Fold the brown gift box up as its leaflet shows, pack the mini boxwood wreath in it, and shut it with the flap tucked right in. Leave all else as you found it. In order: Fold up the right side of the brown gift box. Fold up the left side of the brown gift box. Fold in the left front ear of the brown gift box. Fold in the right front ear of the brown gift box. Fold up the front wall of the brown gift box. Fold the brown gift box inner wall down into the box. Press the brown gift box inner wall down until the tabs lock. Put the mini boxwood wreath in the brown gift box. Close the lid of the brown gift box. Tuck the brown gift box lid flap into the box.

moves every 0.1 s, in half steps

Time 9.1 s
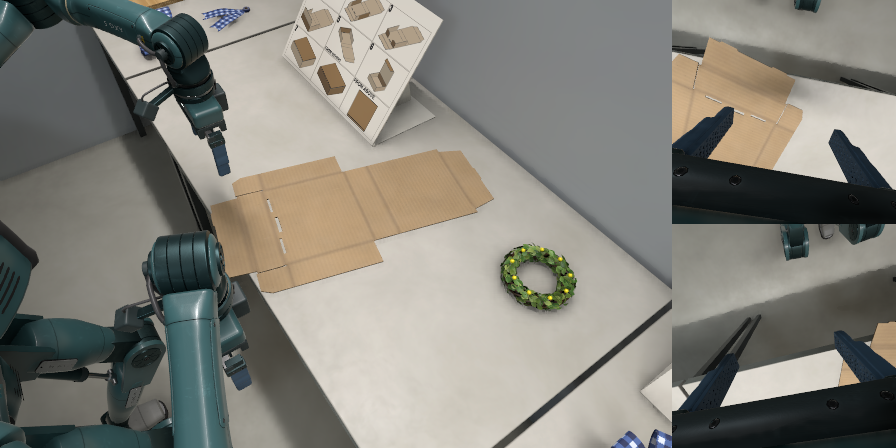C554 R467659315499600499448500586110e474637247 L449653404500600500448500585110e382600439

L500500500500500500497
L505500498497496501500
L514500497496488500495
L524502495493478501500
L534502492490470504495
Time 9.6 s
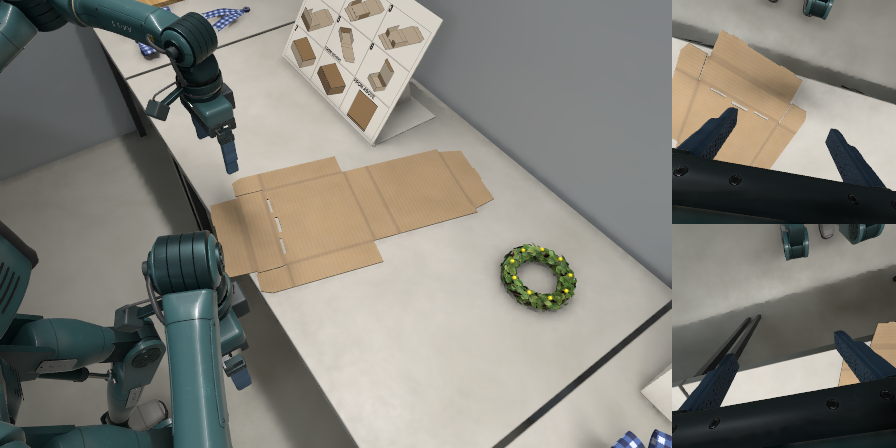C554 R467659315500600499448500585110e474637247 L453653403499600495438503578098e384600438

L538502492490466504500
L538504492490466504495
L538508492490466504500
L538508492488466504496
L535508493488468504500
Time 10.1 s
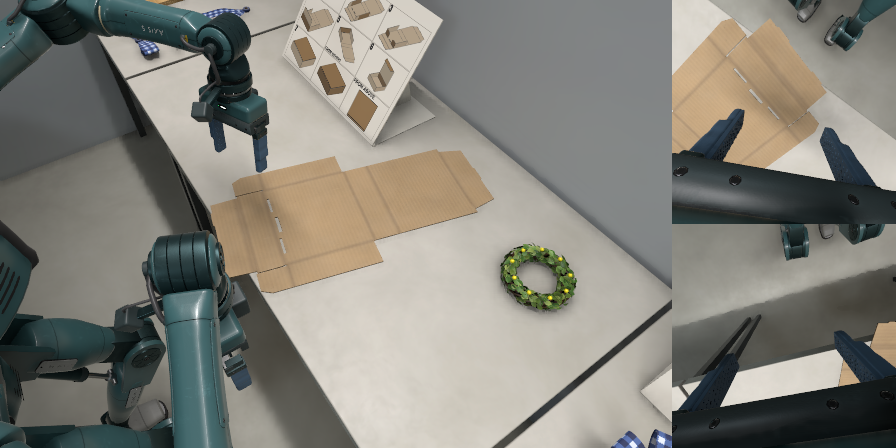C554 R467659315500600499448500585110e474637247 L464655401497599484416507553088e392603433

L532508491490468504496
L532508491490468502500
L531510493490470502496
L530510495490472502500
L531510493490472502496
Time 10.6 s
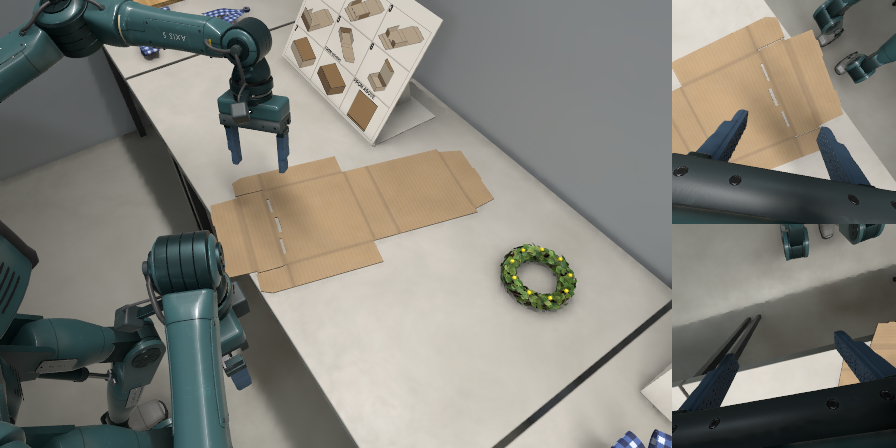C554 R467659315500600499448500585110e474637247 L472657399500597474404507527077e398607429

L531512493492472503500
L529514493492474503497
L528514494493476501500
L528516494493476501497
L528516494493478501500
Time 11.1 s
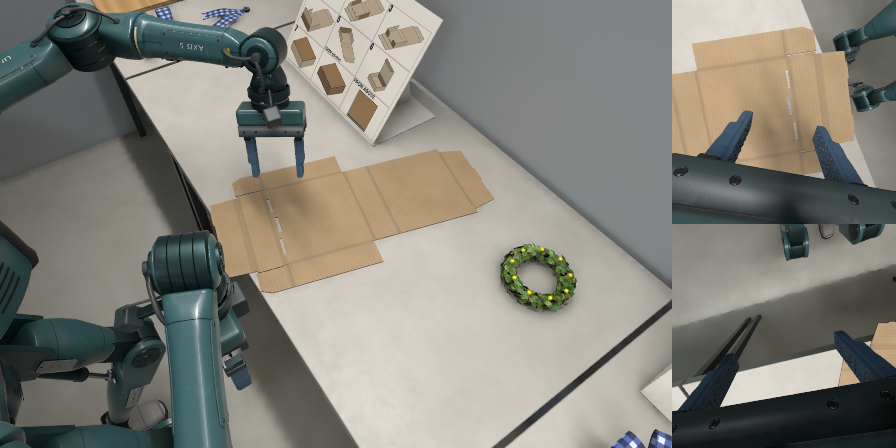C554 R467659315500600499448500585110e474637247 L480661398505594467400505502070e402611426

L526516495493480501500
L524518495493480501500
L521518496493482501495
L519518497495484502500
L517520496495484502500
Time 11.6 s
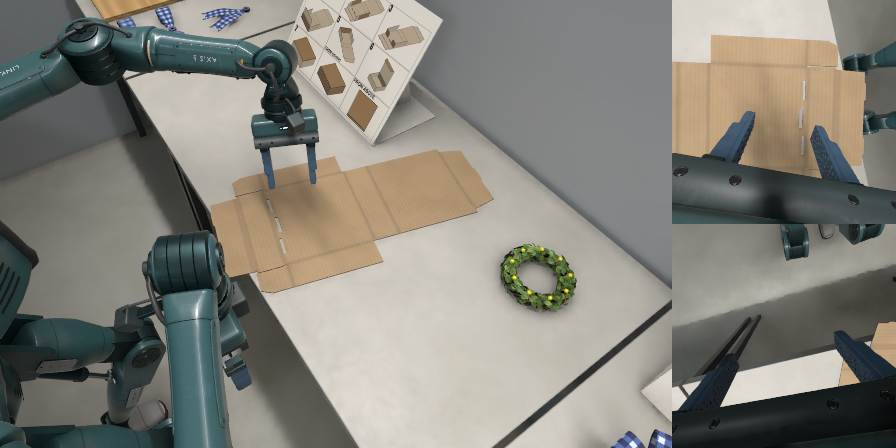C554 R467659315500600499448500585110e474637247 L486666397509592463401503484065e406615422

L516520498495486502500
L514518497497488501497
L514518497497488501500
L513520499497490501500
L512522498497492501500
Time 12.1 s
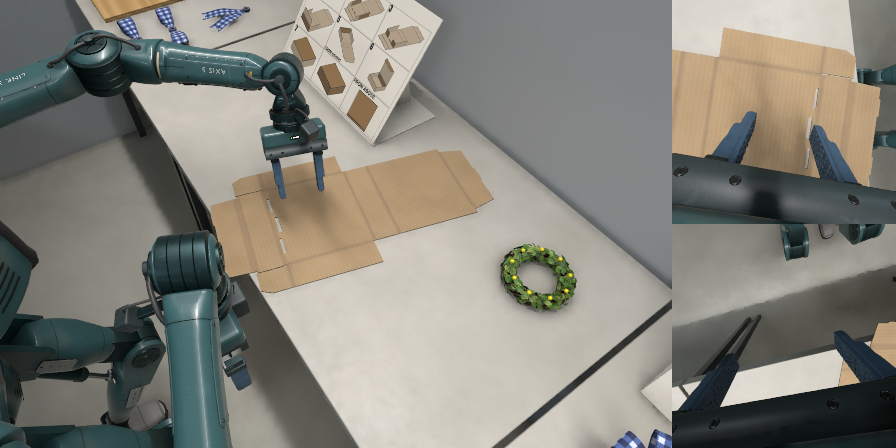C554 R467659315500600499448500585110e474637247 L490672396511591461404501474062e408619419

L508522497497492501500
L507520499498492499500
L506522500498494499503
L504524500
L504522500500498500497
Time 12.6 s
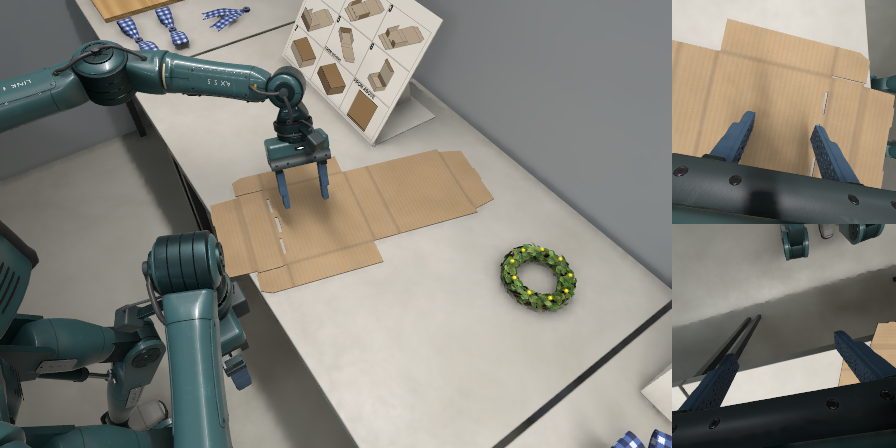C554 R467659315499600499448500585110e474637247 L492678396513591460405500469064e409623418

L503522499500498500500
L500526500
L500530500
L502534501
L502534501
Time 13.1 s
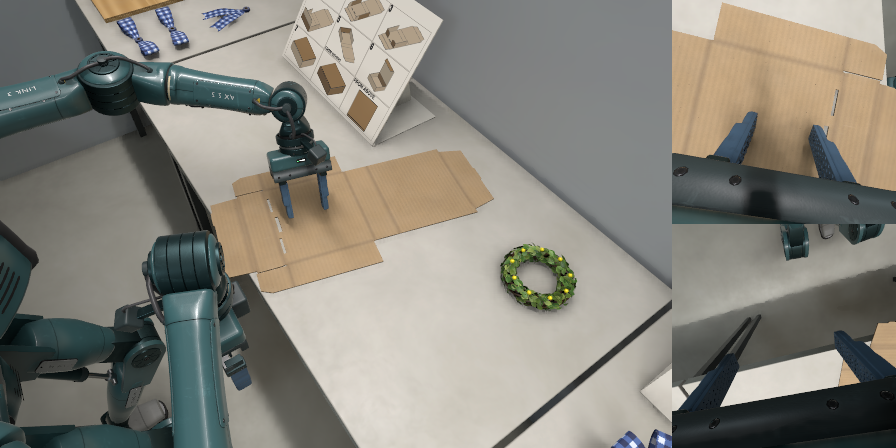C554 R467659315499600499448500585110e474637247 L492686396513590460405500468061e410627417

L499528502
L499522502
L499518502
L500512500
L501510498
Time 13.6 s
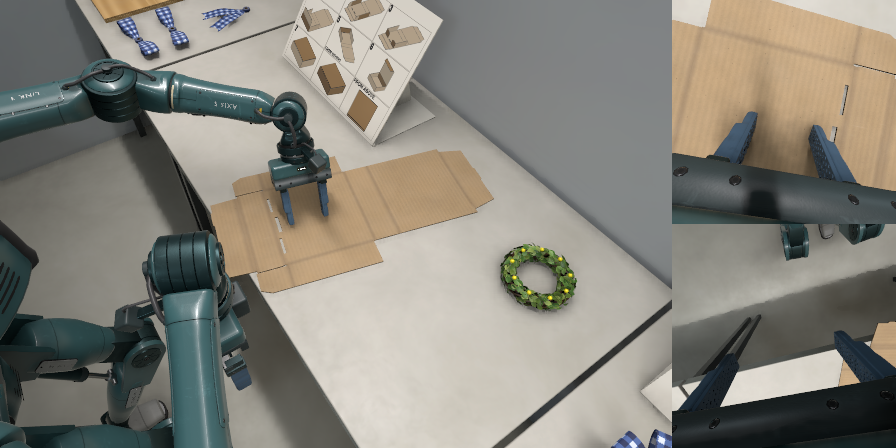C554 R467659315499600499448500585110e474637247 L492691396514590460405500468060e410630416

hold
L500508500
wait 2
R504500502501508503500e500490496 L495508496e497494507
R507502505500516504493e499480491 L492508492500498500500
R510502506501526507500e498472488 L486508488499496502500
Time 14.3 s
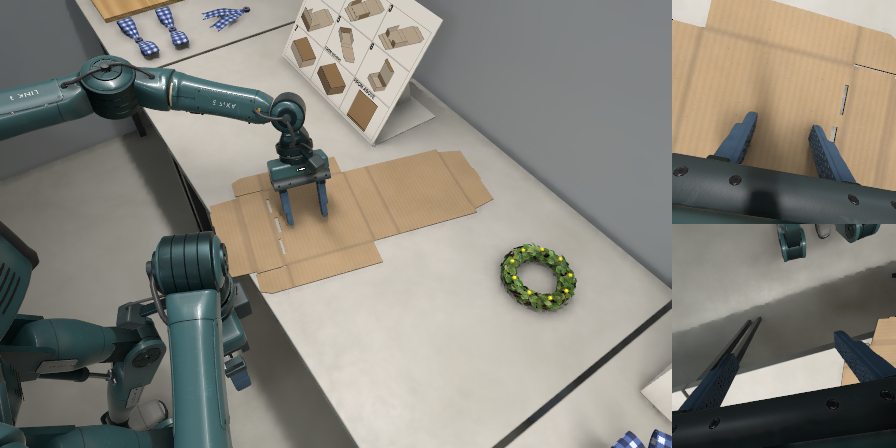C554 R467660315498600500453499588106e474635246 L491691396514590460406500467060e409628417

R511502509501532507492e499470487 L482508486500496500500
R511504509502536510500e498472488 L480508485500496500500
R511504509502536510496 L478508485499494502500
R511504509502536510500 L479508487499494502500
R511506511502536510495 L479506487500496500500
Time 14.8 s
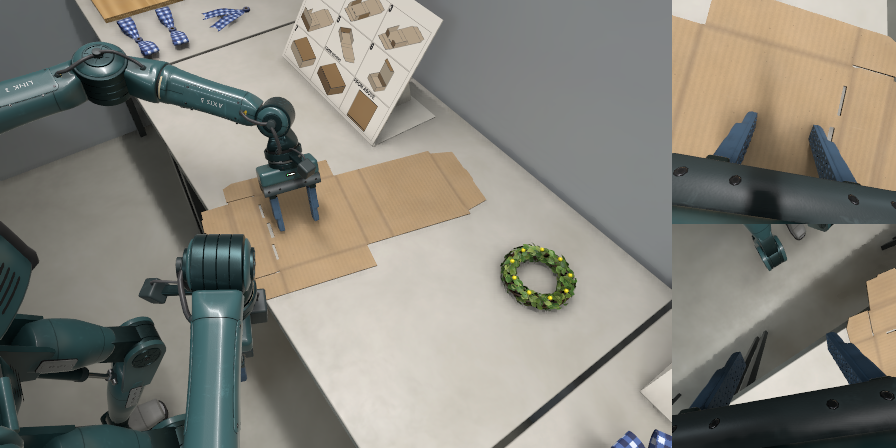C554 R470661318490599504485495599094e473630244 L487691393516590460407500462061e405626424

R511506511502534510500e498498495 L478506485500496500500
R511508511502532510495 L478506485500494500500
R511508509502532510500 L480508485
R511508509502532510495 L479508487499496502500
R511506509502532510500 L480508485499494502500
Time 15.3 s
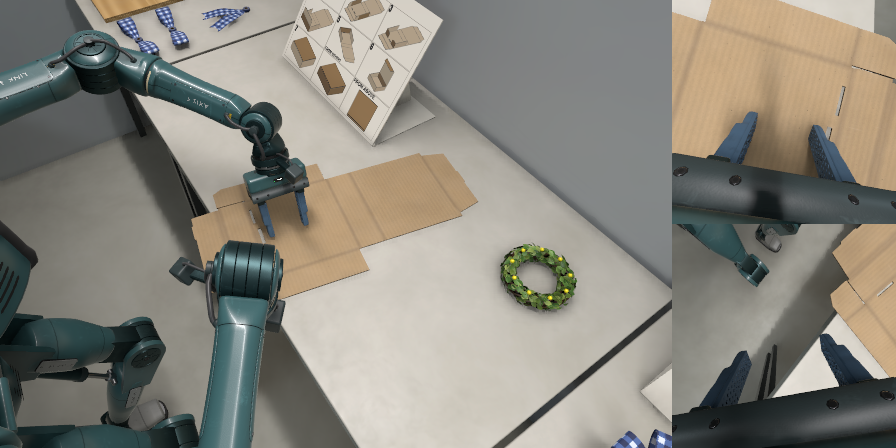C554 R473663321482598510517493598079e473630243 L482691389518590461409500458060e401624428

R510508508502530510496 L478508485502494501500
R510508508502528510500 L478508485502496501500
R509510510503528508495 L478508485500496500500
R509510510503526508500 L480508485500496500500
R507510509504526510495 L478508485499496502500
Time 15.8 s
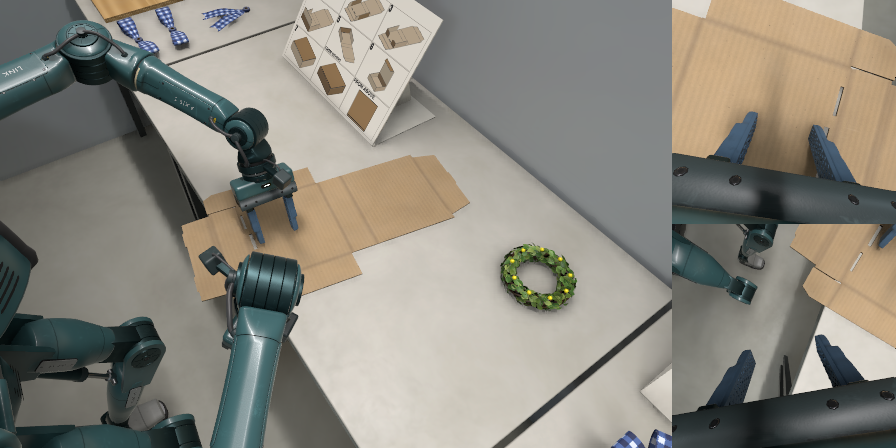C554 R476665323478596518544493590070e472632242 L477691386520590462411500454060e398621431

R508510508504524510500 L480508485499494502500
R508512508503522508495 L478506486500494500500
R508512508503522508500 L478506486500496500500
R506514507503520508496 L478506485501496503500
R505514509503518508500 L480506485501494503500
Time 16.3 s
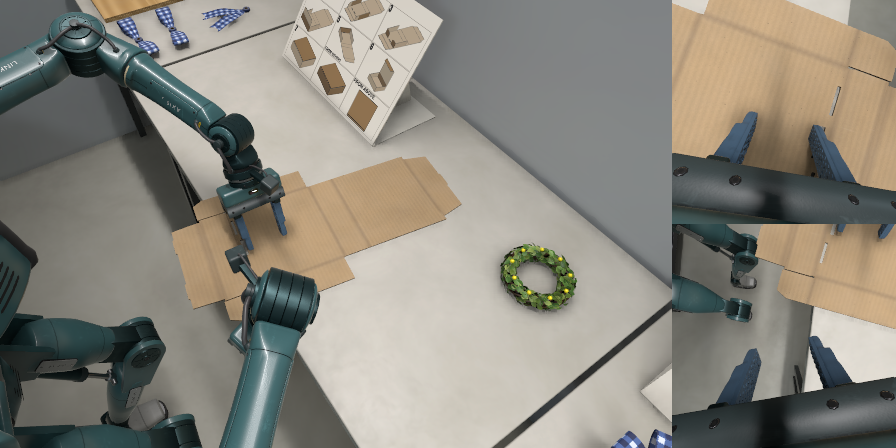C554 R478668325474593526561495579056e471634240 L472691383522590462413500450060e396619434

R507514509505518509495 L479506487500494500500
R505514509505518509500 L481506488500496500500
R506512507503516508495 L482506486499496502500
R506514507504514506500 L483506489499496502500
R504514506504512506495 L486506492
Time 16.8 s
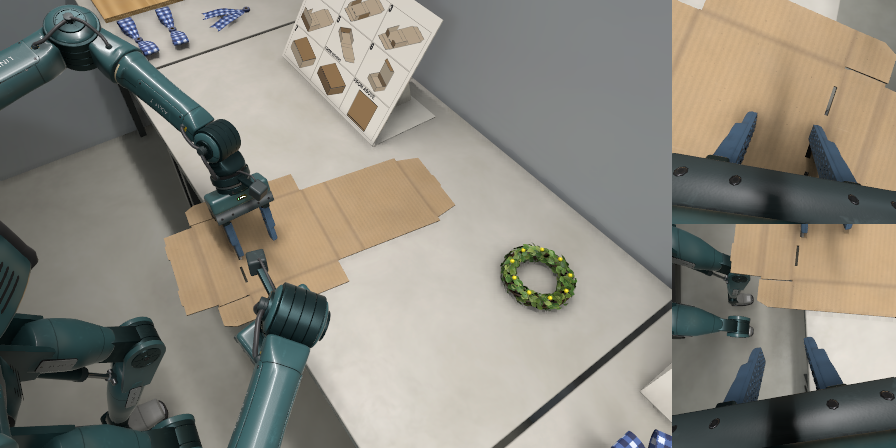C554 R480672327472590534574497567046e469635238 L467691379524590464416500445061e394617435

R504514506506512507500
R504516506506512507495
R502516505506510507500
R502514505506508507495
R504514506506506507500
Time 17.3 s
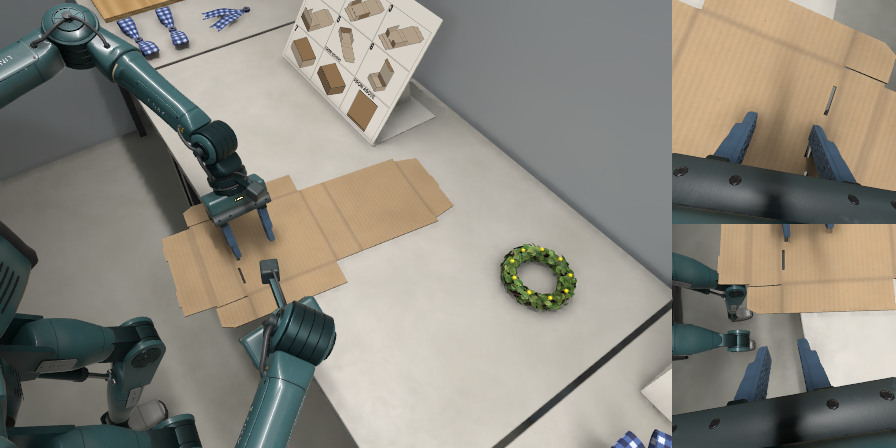C554 R480676329470586542581499559031e468637236 L467691379524590464416500445061e394617435

R502516505504506506496
R500516504506506507500
R500514504507504505495
R498514504507504505500
R498518504507502505495
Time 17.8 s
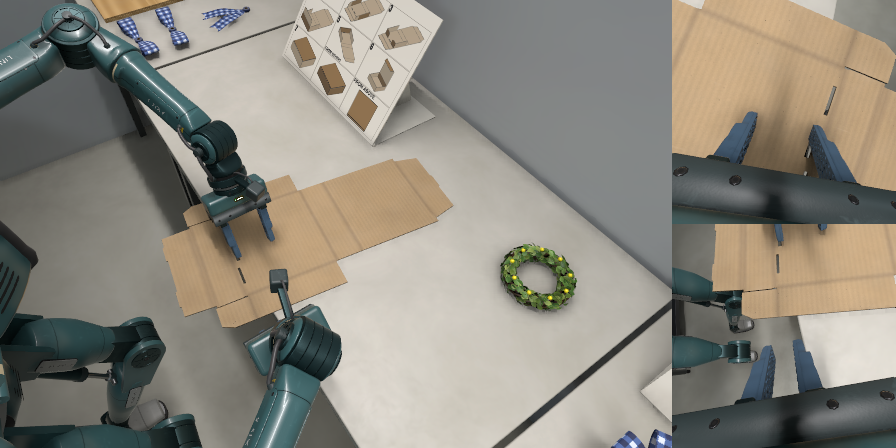C554 R481680330468582548583501555022e467639235 L467691379524590464416500445061e394617435

R498520504507502505500
R498520506507502505495
R497520507507502505500
R496522509508500506497
R496524509508500506500
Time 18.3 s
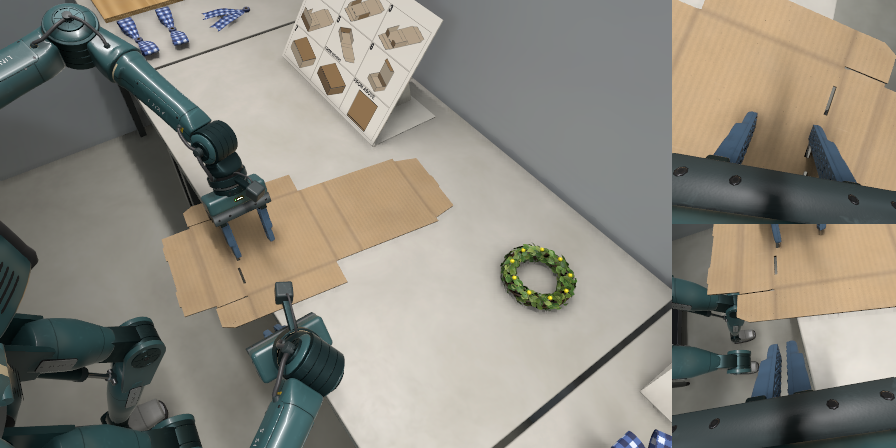C554 R480686332464576554584501554008e466641235 L467691379524590464416500445061e394617435

R496524509507500505500
R494526508507500505500e501506503
R494526508507498503492
R497520507507498503500
R496516505
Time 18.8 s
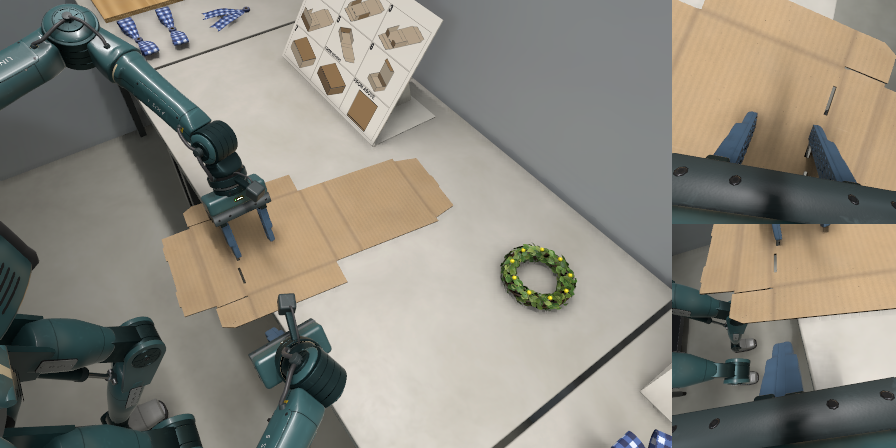C554 R479692334461571559583501555000e465644235 L467691379524590464416500445061e393617435

R499508502502500501500
hold
hold
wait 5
R498504506500502500500
R494506510500504500500 L498506499502500501500
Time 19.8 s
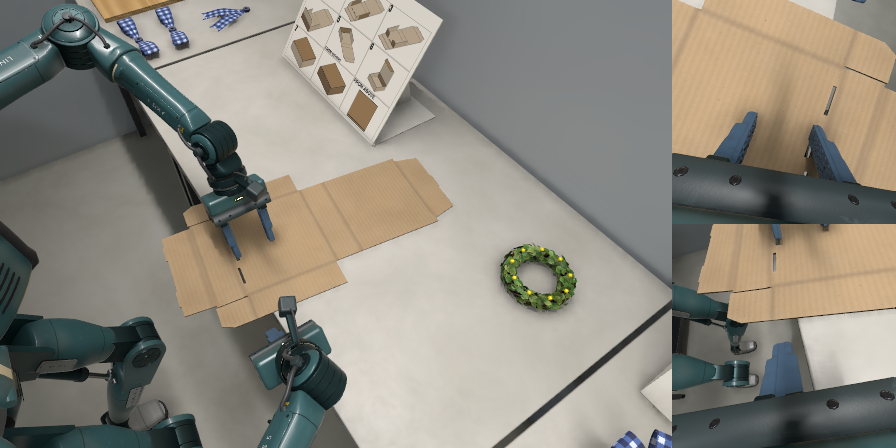C554 R478693335461570559584501555000e465645235 L467691379524590464416500445061e393617435

R491508516500506500500 L498508499
R490510518502508501500
R490510520500510500500
R491510522500510500500
R491512522500508500500
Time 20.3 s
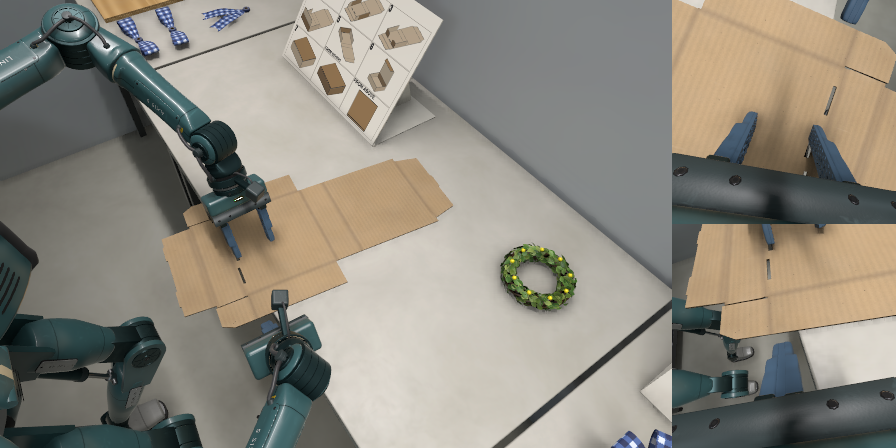C554 R476696340465570562588500548000e465646236 L467691379524590464416500445060e394617435

R490514520500508500500
R491510516500508500500
R494506510500506500500
R498498506
R500492500
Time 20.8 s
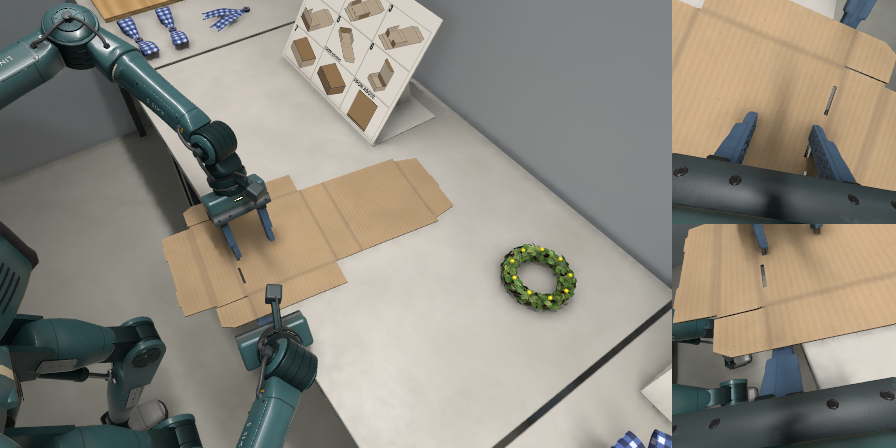C554 R473698343469570564590501543000e466648238 L467691379524590464416500445060e394617435

R503488499
R502486501
R501484503
R501482503
R498480504
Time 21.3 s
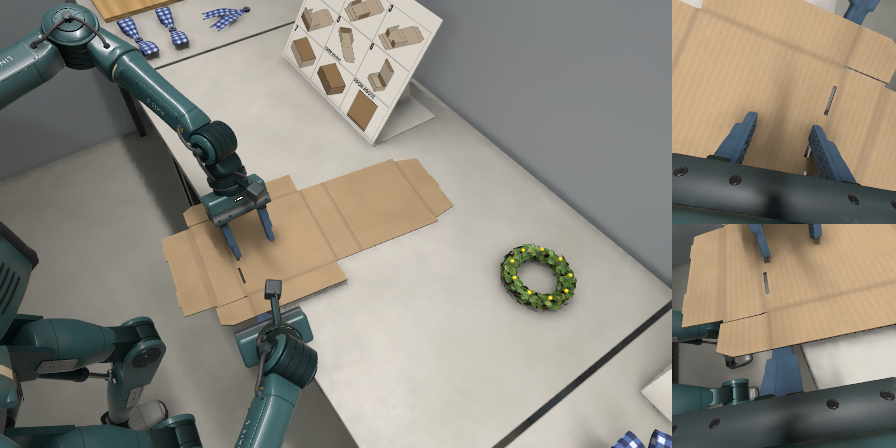C554 R474694343469570564590501543000e466646237 L467691379524590464416500445060e394617435

R498478506
R496478509 L498510499
R495478511
R495478513
R494480515
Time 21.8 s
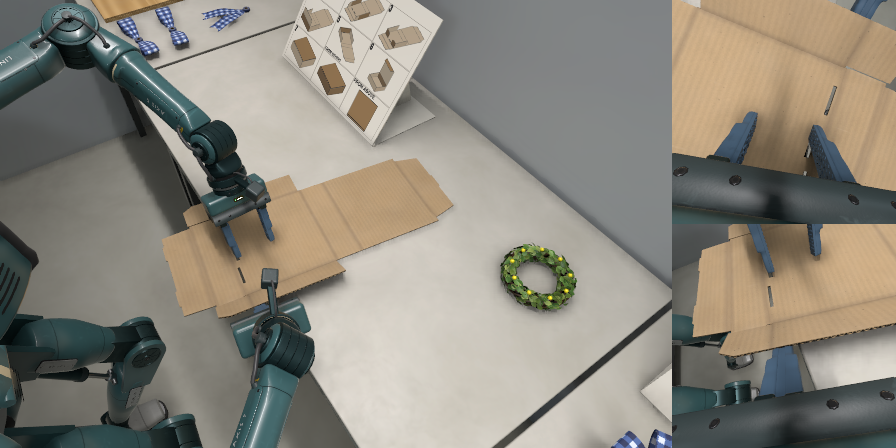C554 R473689345469571564590501543000e467645238 L467691379524590464416500445060e394616435

R494484515
R494486515
R494488515
R494490515
hold
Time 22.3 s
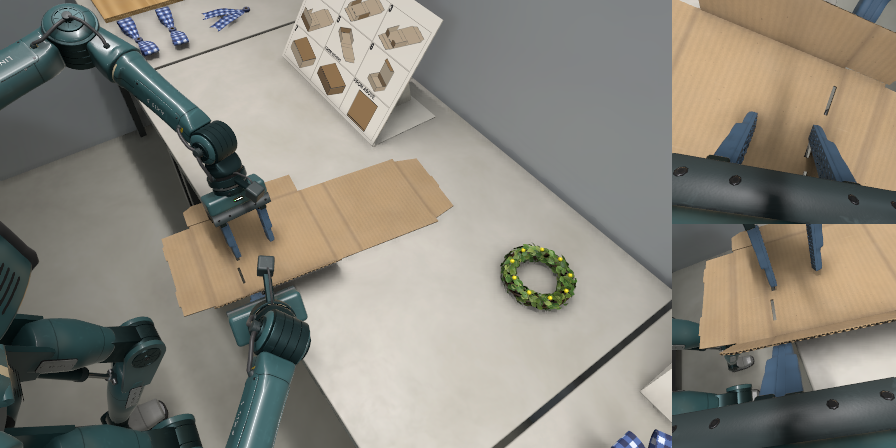C554 R472686348469571564590500543000e468645240 L466691379524590464416500445060e394617435

R496498505
hold
hold
R496498509
R494496515
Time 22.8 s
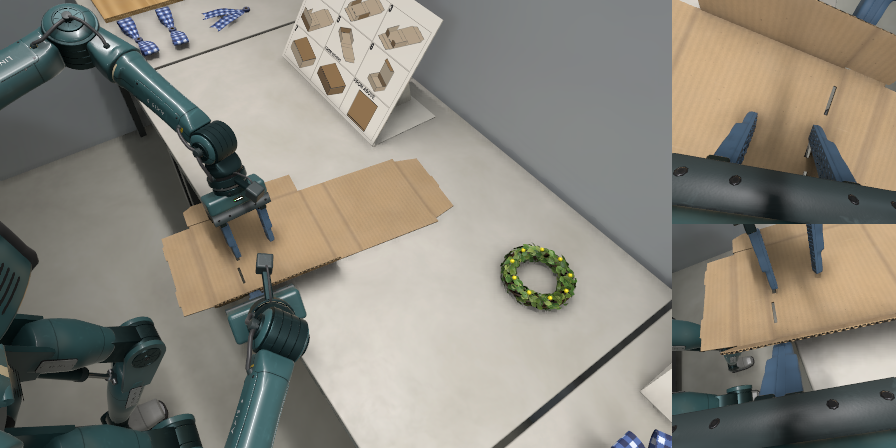C554 R471685349469570564590500543000e468645241 L466691379524590464416500445060e394617435

R490496518
R490496520
R490498520
R490502520
R490506520
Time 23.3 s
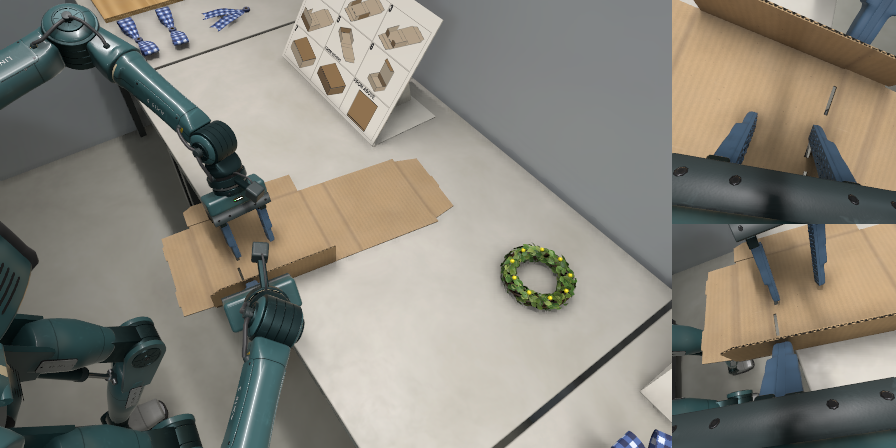C554 R469684353469570564590500543000e470646244 L466691379524590464416500445060e394617435

R490508520
R491508516
R495508513
R496508509
R497506507
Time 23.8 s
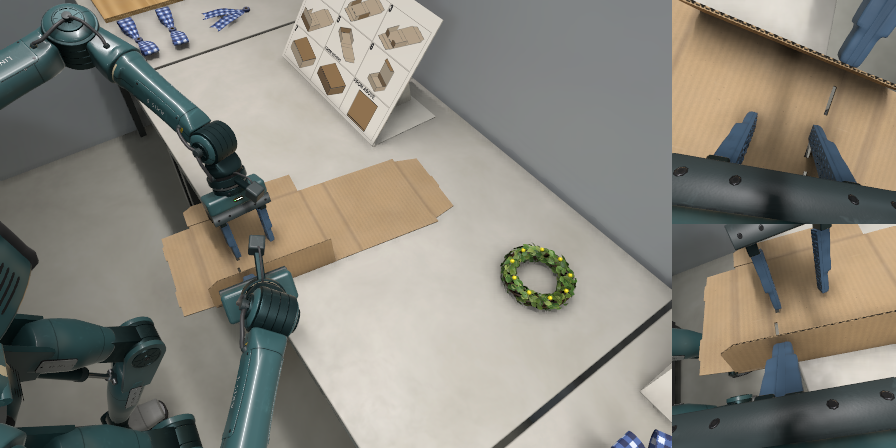C554 R468685357469570564590500543000e471647247 L466691379524590464416500445060e394617435

R498506504
hold
hold
R501502498
R503500493
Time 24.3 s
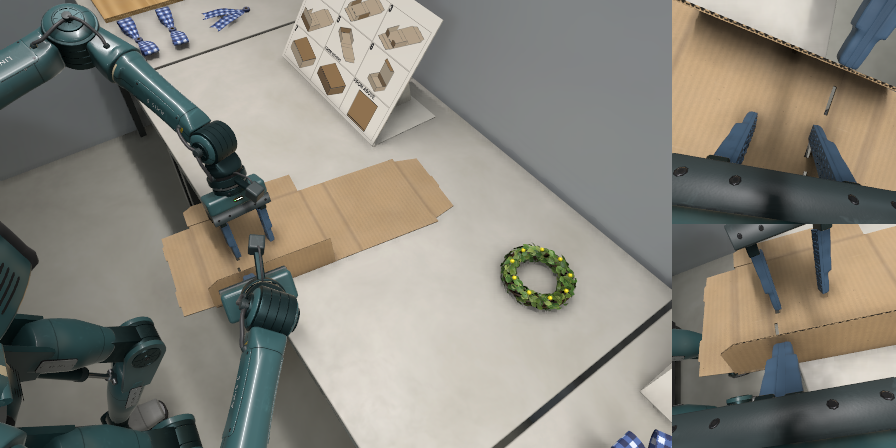C554 R468685357469570564590500543000e471648247 L466691379524590464416500445060e394617435

R506498485
R508500482
R508502480
R509504478
R510506482
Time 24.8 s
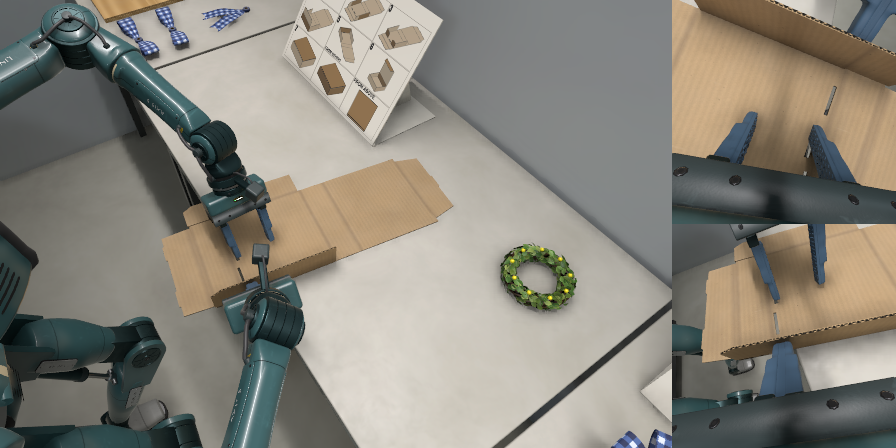C554 R470684352469570564590500543000e469646243 L466691379524590464416500445060e394617435

R511506485
R507506488
R504506491
hold
hold
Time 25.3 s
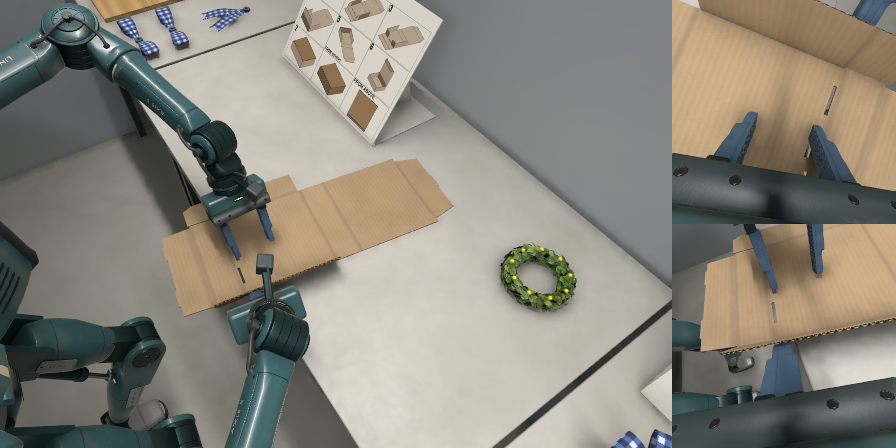C554 R471686349469570564590500543000e468646241 L466691379524590464416500445060e394617435

hold
R502504494
R504508491
R505512489
R506512490
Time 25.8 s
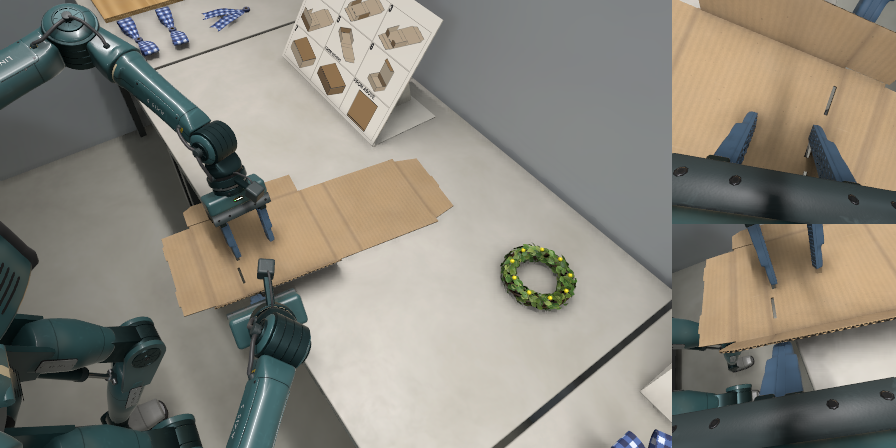C554 R472687347469570564590500543000e467646239 L466691379524590464416500445060e394617435

R507514488
R505514487
R506514492
R507512494
R503508497
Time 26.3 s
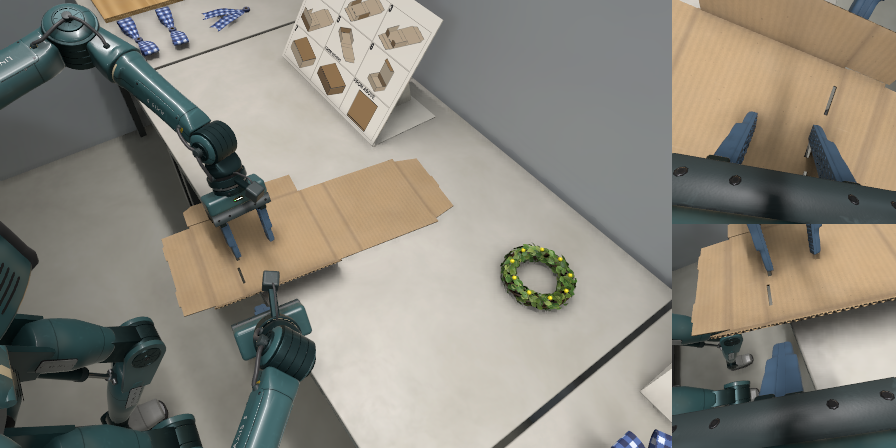C554 R473691344469570564590501543000e466646238 L466691379524590464416500445060e394617435

R501504498
hold
hold
R500488504
R499476508
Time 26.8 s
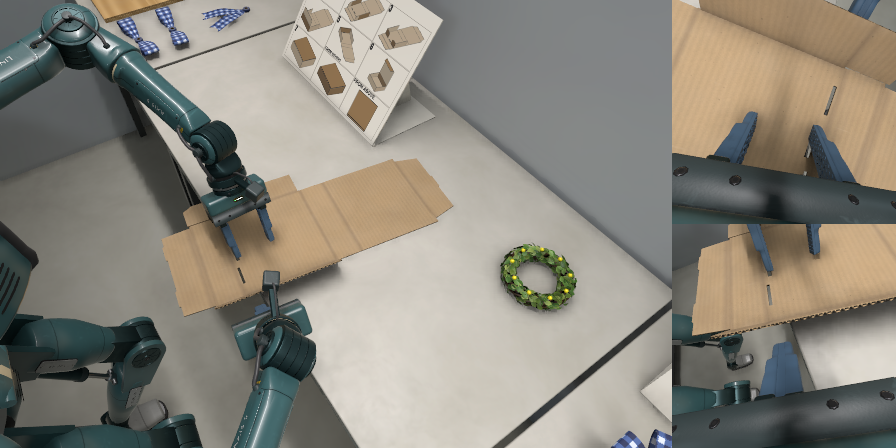C554 R473689345469570564590500543000e466646238 L466691379524590464416500445060e394617435

R495474513
R492478520
R490482524
R489486528e512496518
R488490530
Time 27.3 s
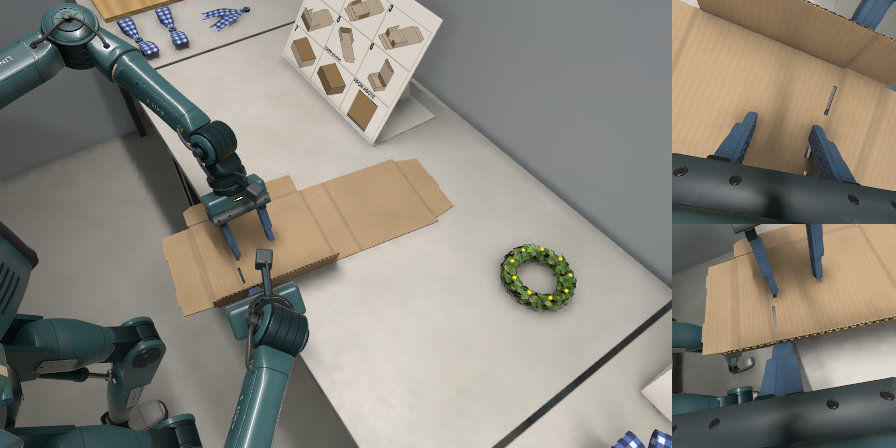C554 R471684350469570564590500543000e469645241 L466691379524590464416500445060e394617435

R488494530
R486500529
R489506528
R489510526
R490512524
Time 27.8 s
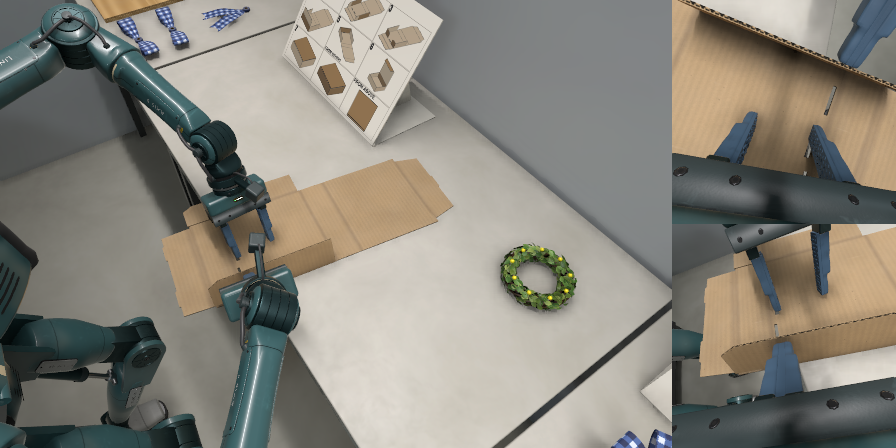C554 R467685358469570564590500543000e471647247 L466691379524590464416500445060e394617435

R492514520493500495500
R493514517486500492500
R495512513487500495500
R496510509493500497500
R497510507
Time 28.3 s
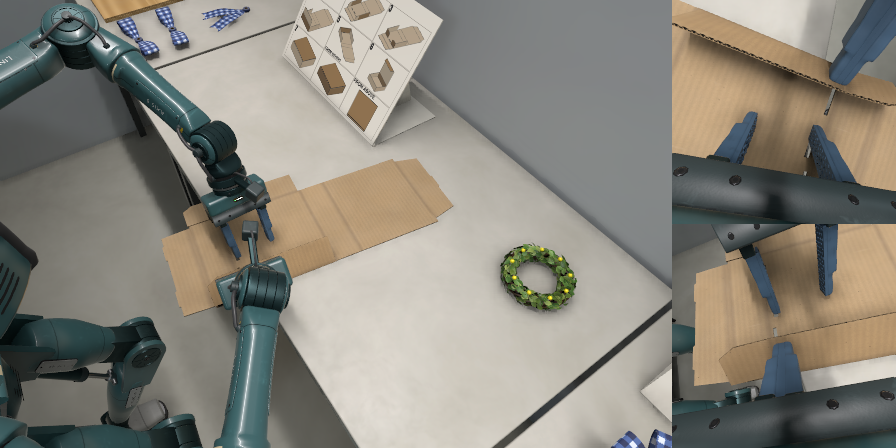C554 R466687360473577558590500543000e474647253 L466691379524590464416500445060e394616435

hold
R498508506499500502500
hold
hold
hold
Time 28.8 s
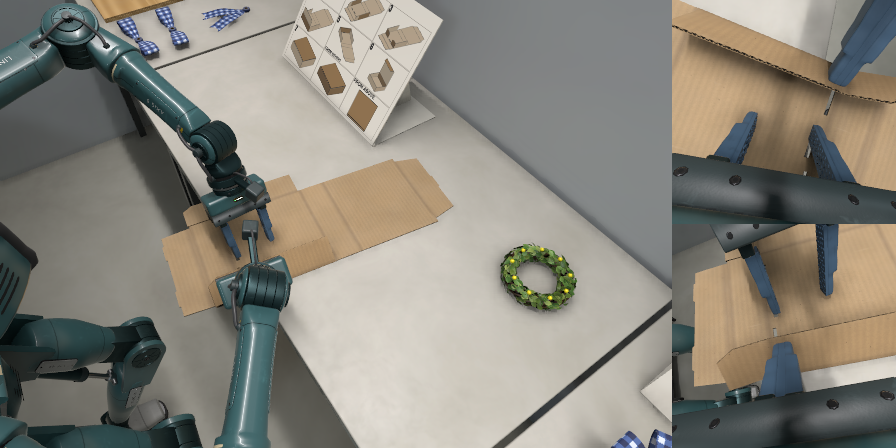C554 R466687360473577557590500543000e474647254 L466691379524590464416500445060e394617435

hold
hold
hold
R499504502
R500500500502500501500
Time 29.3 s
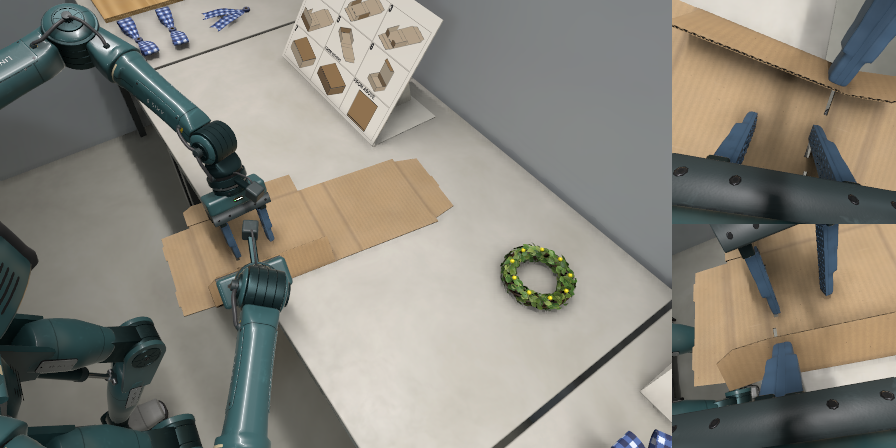C554 R466687360473577557590500543000e474647254 L466691379524590464416500445060e394617435

R503496493510500506500
R506490485520500510500
R510488476515500506500
R513488473
R513492473
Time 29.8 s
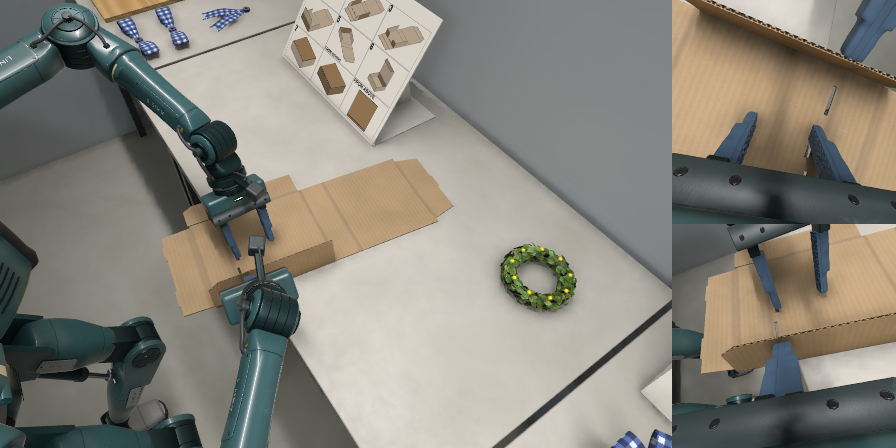C554 R468684355469570565590500543000e471647246 L466691379524590464416500445060e394617435

R514498471
R513502473
R510504480
R508504486
R506504492
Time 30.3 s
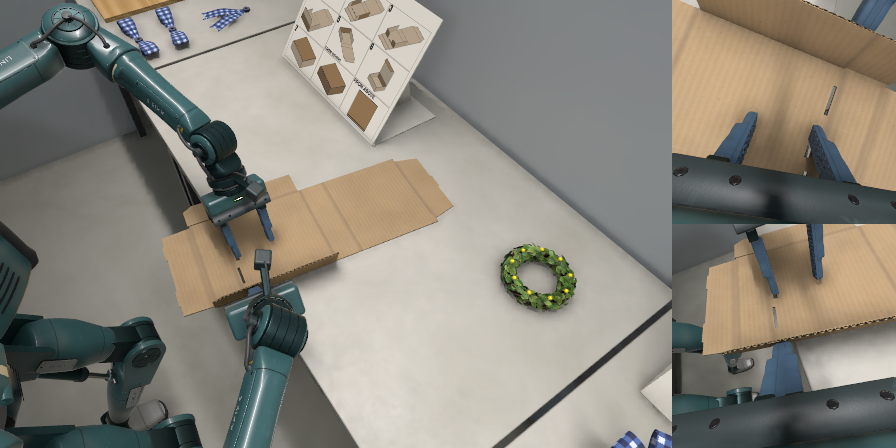C554 R471684349469570565590500543000e469645241 L466691379524590464416500445060e394616435

hold
hold
hold
R497498507
R496494516
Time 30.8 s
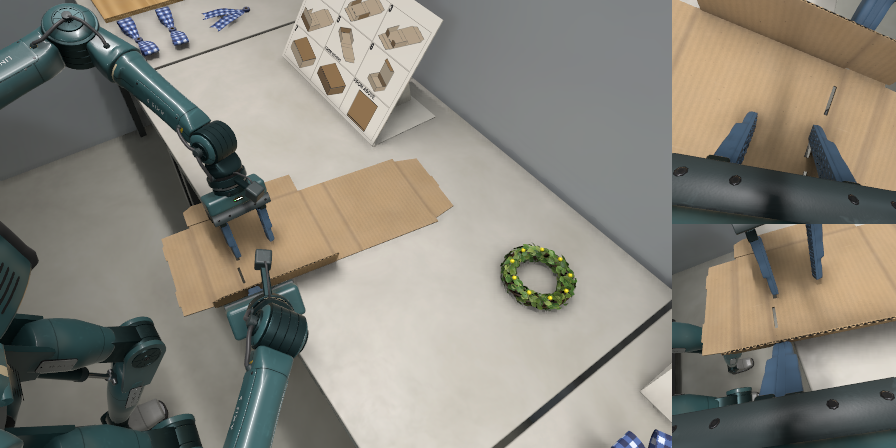C554 R471684350469570564590500543000e469645241 L466691379524590464416500445060e394616435

R493494523
R490498528
R491502531
R493506532
R493508532494500498500
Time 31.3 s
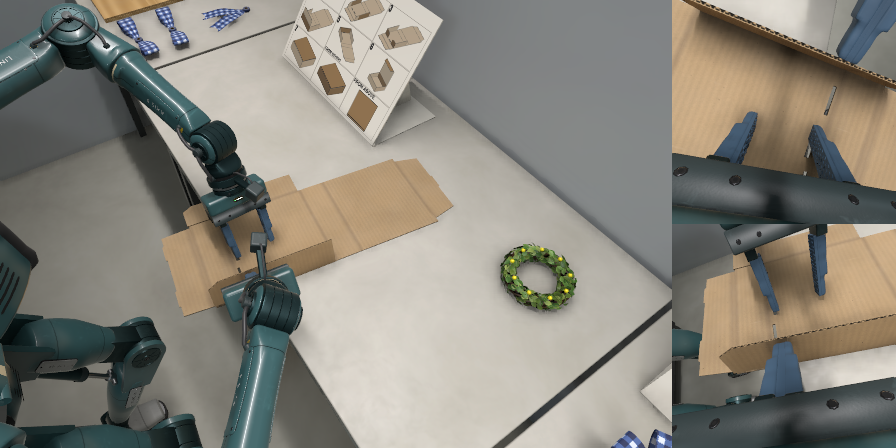C554 R468684358469571564590500543000e471647247 L466691379524590464416500445060e394616435

R492508529491500496500
R491506527491502496500
R491508522491502496500
R492508520
R490506518
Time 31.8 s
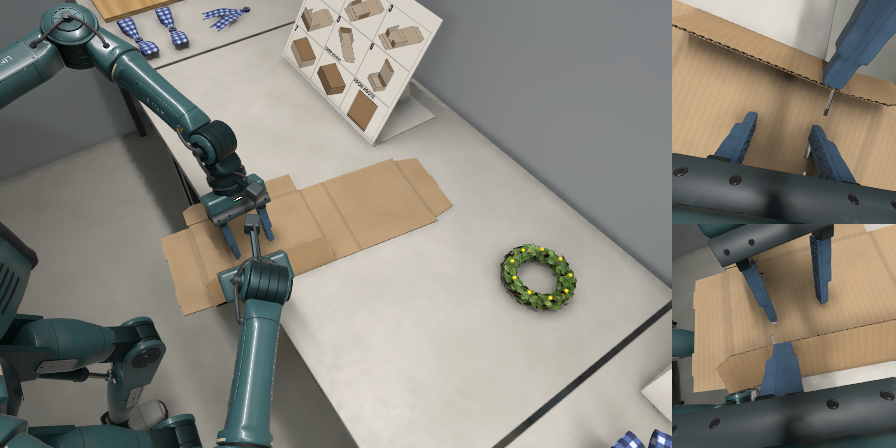C554 R467686363472576558591500542000e474648256 L466691379523591464416500445060e393616435

R491508516
R492510514502498501500
R493512512
R494512510
hold
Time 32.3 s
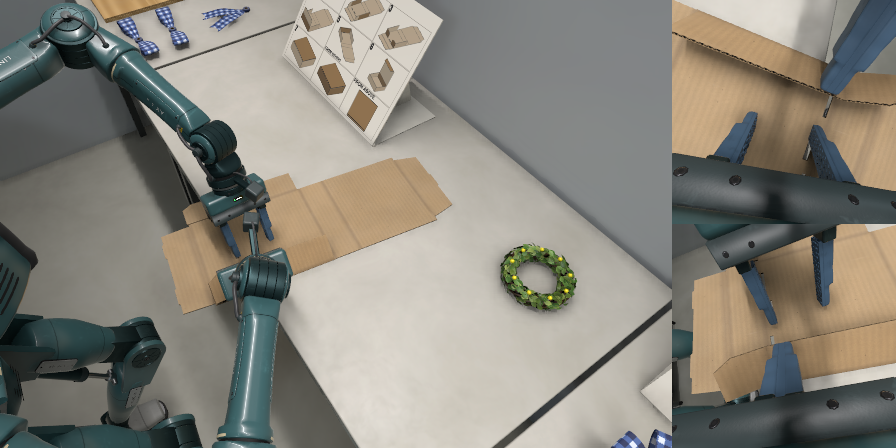C554 R466686364473576558590500543000e474648257 L466691379523591465416500445060e393616435

R494512508
hold
hold
hold
hold
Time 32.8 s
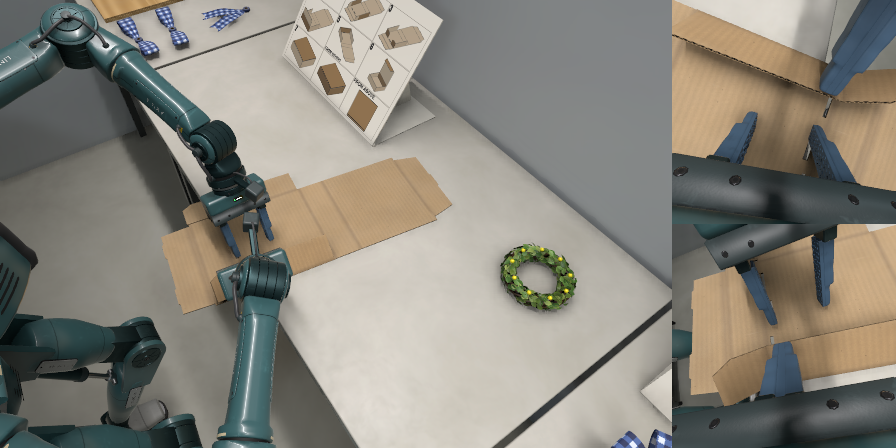C554 R466686364472576558590500543000e474648257 L466691379523591465416500445060e393616435

hold
hold
hold
hold
hold
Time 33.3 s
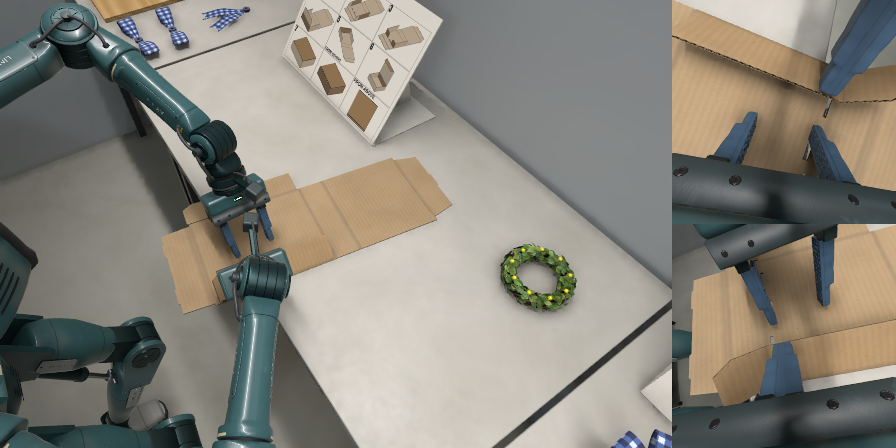C554 R466687364472576558590500543000e474648257 L466691379523591465416500445060e393616435

hold
hold
R500500500
R501494492501502503500
R505492483507502503500
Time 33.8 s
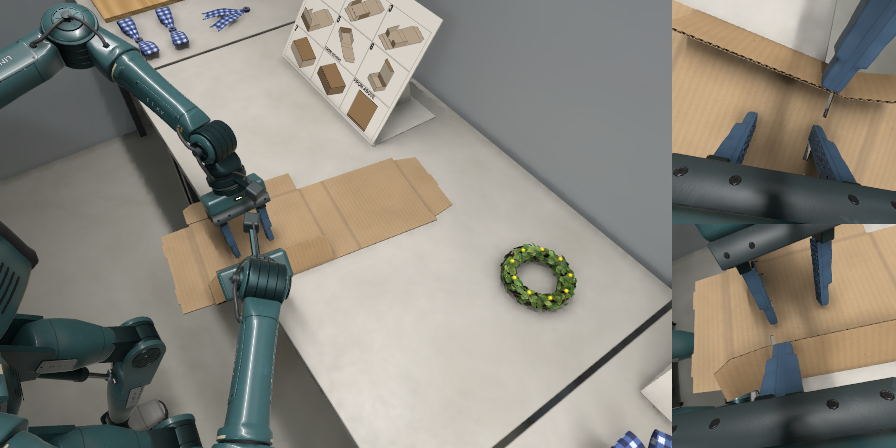C554 R466685363472576559591500542000e474648256 L466691379523591464416500445060e393616435

R508492475513500505500
R513492469510500506500
R514494467507500505500e488488460
R515498469
R514498471
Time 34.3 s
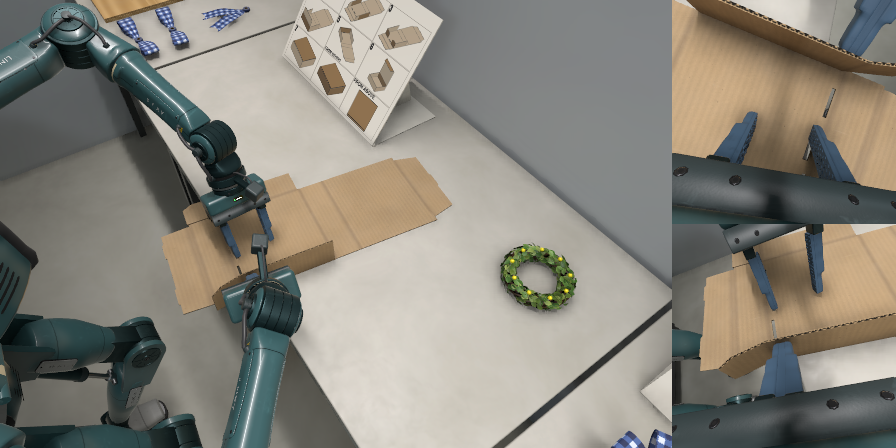C554 R470683355470570565591500542000e471646246 L466691379523590464416500445060e393616435

R513500475
R510502480
R506502490
R502502494
R501502498
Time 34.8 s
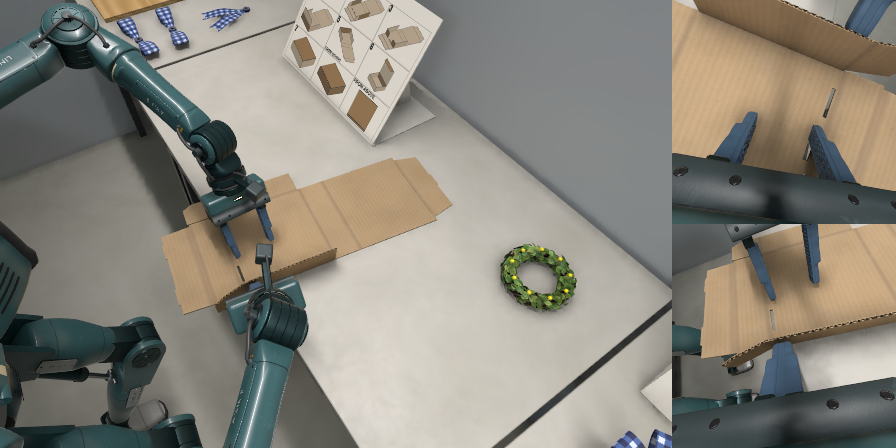C554 R471683352470570565591500542000e470645243 L466691379523590464416500445060e394616435

hold
hold
hold
R502502501
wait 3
R502490501498500499514 L499500497
R506476502493500497509 L498490499498498499503
